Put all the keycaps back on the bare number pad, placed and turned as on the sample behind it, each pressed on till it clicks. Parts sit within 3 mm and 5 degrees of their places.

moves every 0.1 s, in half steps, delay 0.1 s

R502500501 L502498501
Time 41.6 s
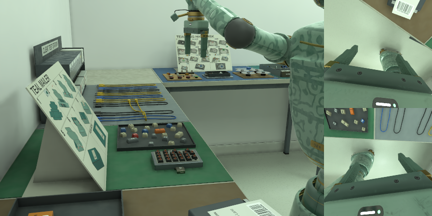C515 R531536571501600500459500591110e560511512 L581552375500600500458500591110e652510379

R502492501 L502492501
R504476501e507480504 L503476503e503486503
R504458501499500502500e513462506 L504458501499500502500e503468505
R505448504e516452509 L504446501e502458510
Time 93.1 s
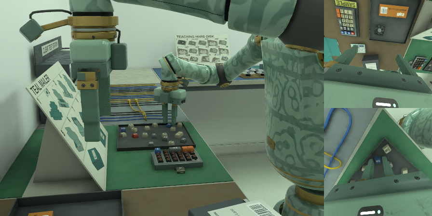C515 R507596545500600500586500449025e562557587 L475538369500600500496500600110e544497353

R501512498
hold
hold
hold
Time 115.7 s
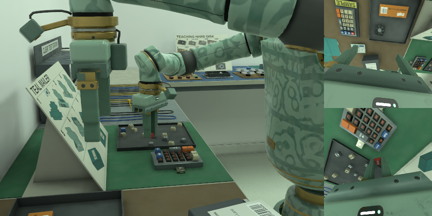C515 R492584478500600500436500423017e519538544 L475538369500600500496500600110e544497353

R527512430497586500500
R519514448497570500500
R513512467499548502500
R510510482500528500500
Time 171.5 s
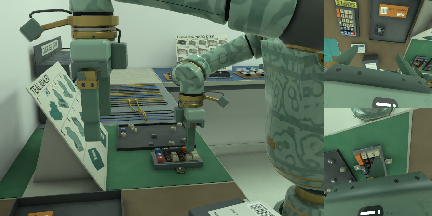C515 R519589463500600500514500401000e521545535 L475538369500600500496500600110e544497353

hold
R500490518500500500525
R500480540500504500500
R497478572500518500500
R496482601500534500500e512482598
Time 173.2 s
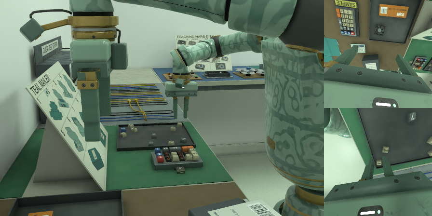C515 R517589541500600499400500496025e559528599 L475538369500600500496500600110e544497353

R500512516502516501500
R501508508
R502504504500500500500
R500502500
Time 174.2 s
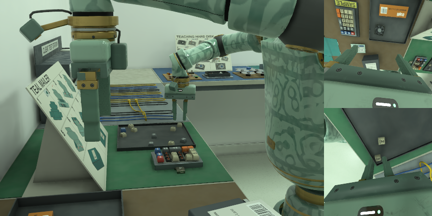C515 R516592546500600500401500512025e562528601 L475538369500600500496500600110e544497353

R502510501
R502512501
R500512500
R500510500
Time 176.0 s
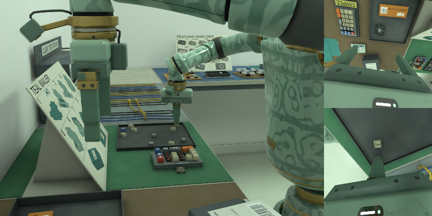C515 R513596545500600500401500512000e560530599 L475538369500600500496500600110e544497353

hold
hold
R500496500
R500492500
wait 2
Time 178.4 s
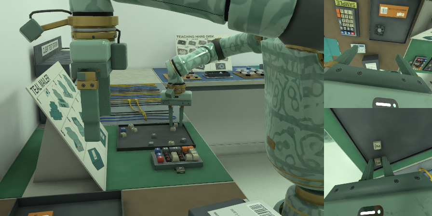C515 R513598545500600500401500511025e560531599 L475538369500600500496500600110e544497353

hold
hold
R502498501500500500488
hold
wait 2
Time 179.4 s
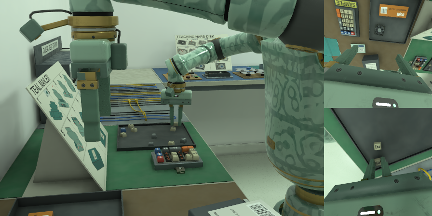C515 R513596544500600500401500510017e559531599 L475538369500600500496500600110e544497353

R495454403500494500500
R493462384500492500500
R492470373500490500500
R492478370500488500500
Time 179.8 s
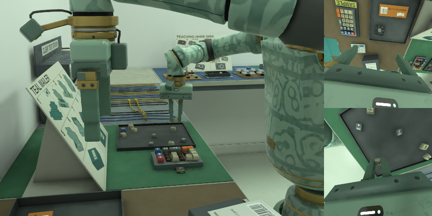C515 R512587525500600500400500506017e545532589 L475538369500600500496500600110e544497353

R493486371500488500500
R495492370499488502500
R492496376499488502500
R493502384499488502500
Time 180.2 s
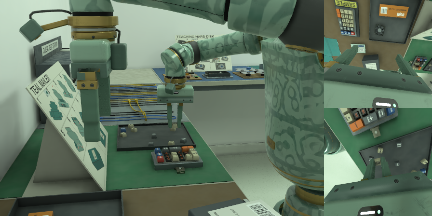C515 R510584498500600500400500498017e526532568 L475538369500600500496500600110e544497353

R495508403499488502500
R496512419497490500500e484520424
R496514444497492500500
R498514463499494502500
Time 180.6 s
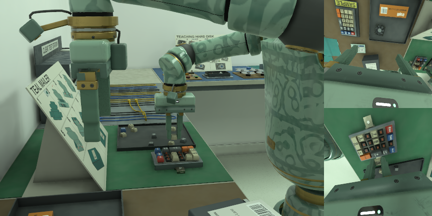C515 R508585478500600501401500490017e519533547 L475538369500600500496500600110e544497353

R499510480
R498508490
R500506497
R500504500
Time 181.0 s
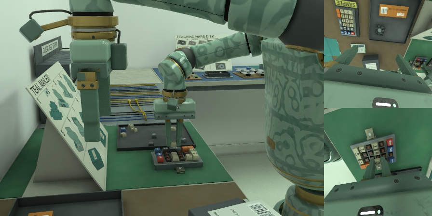C515 R508588471500600500401500486017e518536542 L475538369500600500496500600110e544497353

R500502500
hold
hold
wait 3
R502508501
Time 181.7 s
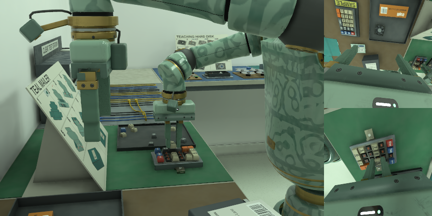C515 R507589471500600500401500486017e518536542 L475538369500600500496500600110e544497353

R503516500500498500500
R503518500
R502514501
R500510500
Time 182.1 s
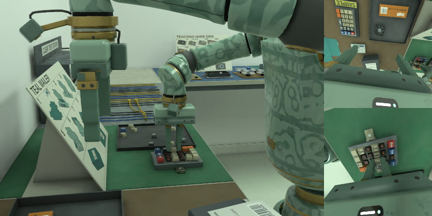C515 R508592471500600500401500486017e519538542 L475538369500600500496500600110e544497353

R500504500
hold
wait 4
R502500501500500500510
R502500501500500500503
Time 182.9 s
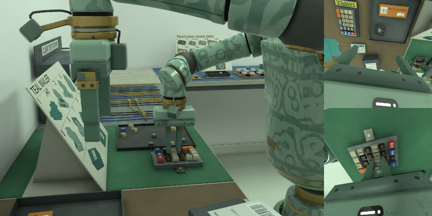C515 R508593471500600500401500486017e519539542 L475538369500600500496500600110e544497353

R502494501
R500486503
R500484503
hold
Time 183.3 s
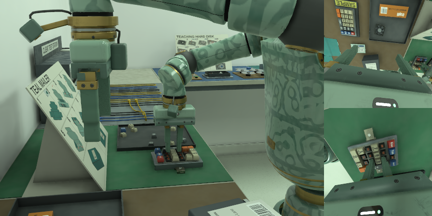C515 R508592471500600500401500486020e519538542 L475538369500600500496500600110e544497353

hold
hold
R501500498500500500479
hold
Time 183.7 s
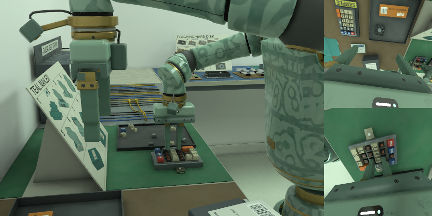C515 R508591471500600500401500486020e519538542 L475538369500600500496500600110e544497353

hold
R502498501
R502504501
R502516501
R500522500
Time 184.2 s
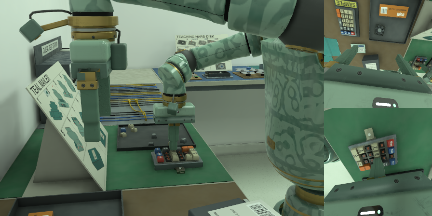C515 R508591471500600500401500486000e519538542 L475538369500600500496500600110e544497353

R500522500
R502522501
hold
R502516501
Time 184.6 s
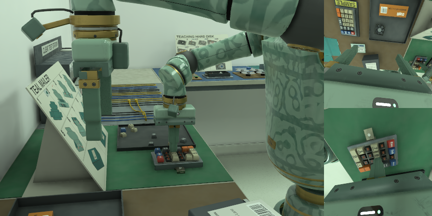C515 R508592471499600500401499486000e519539542 L475538369500600500496500600110e544497353

R502506501
R502492501
R502480501
R502474501
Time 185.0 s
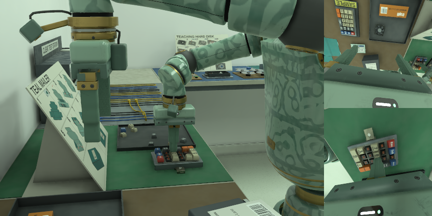C515 R508592471500600500401500486000e519538542 L475539369500600500496500600110e544497353

hold
hold
hold
hold
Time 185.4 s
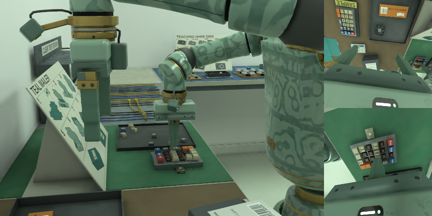C515 R508589471500600500401500486000e518536542 L475538369500600500496500600110e544497353

R497488513500500500525e502500513
R489478530
R481476561
R471482587
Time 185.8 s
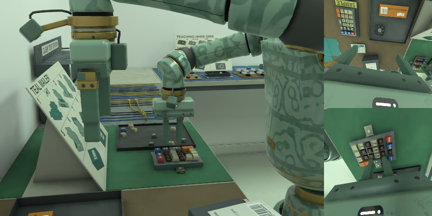C515 R507586474500600500401500486025e519535545 L475538369500600500496500600110e544497353

R464492607
R463500614500502500500
R464510610e542512580
R469516598
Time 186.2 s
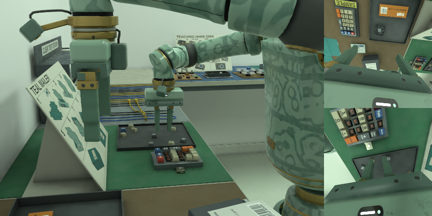C515 R500584495500600499401500486025e524533563 L475538369500600500496500600110e544497353

R475522579501502498500
R478524561
R487524539
R494518522
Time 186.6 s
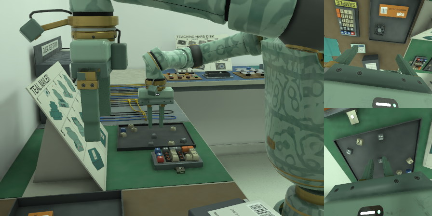C515 R494589513501600500401501487025e532536574 L475538369500600500496500600110e544497353

R498512509
R499508504
R502506501
hold
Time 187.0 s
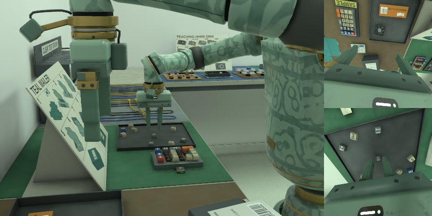C515 R493592516501600500401501487025e533538575 L475538369500600500496500600110e544497353

hold
R500500500
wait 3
R500508500
R500516500
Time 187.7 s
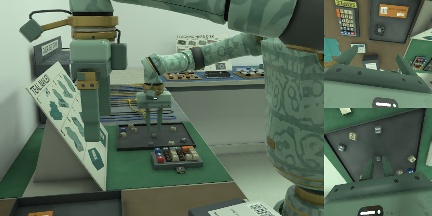C515 R493593516500600500401500487025e533538575 L475538369500600500496500600110e544497353

R500522500
R500522500
R501518498
R501512498
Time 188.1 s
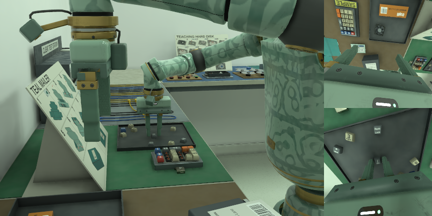C515 R493597516501600500401501487025e534541575 L475538369500600500496500600110e544497353

hold
hold
hold
R502500501500500500488
hold
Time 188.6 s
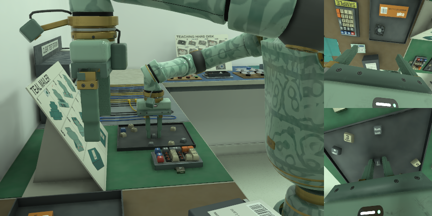C515 R493599516500600500401500487025e534541574 L475538369500600500496500600110e544497353

hold
hold
R503490497
R502474491499500502495
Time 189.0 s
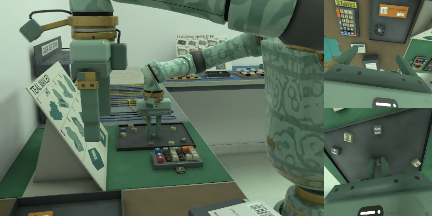C515 R493599516501600500401501487017e534542574 L475538369500600500496500600110e544497353

R505458473499510502500
R512448447500526500500
R518452422500548500500
R521460407500570500500
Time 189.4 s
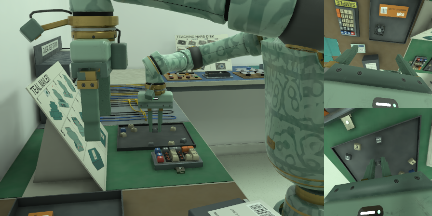C515 R494590508500600500400500501017e531537572 L475538369500600500496500600110e544497353

R523470398498584499500
R524478394498592499500
R523488395497594500500e465476416
R522498402497596500500e472482417
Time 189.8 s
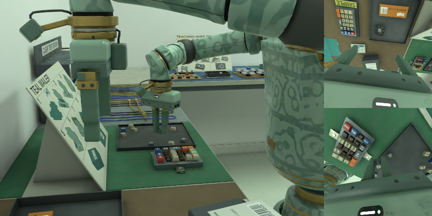C515 R499584486500600501419500558017e521529557 L475538369500600500496500600110e544497353

R520506417497592500500e480484426
R514510433497584500500e486488440
R510512453499568502500e493494457
R507514471499548502500
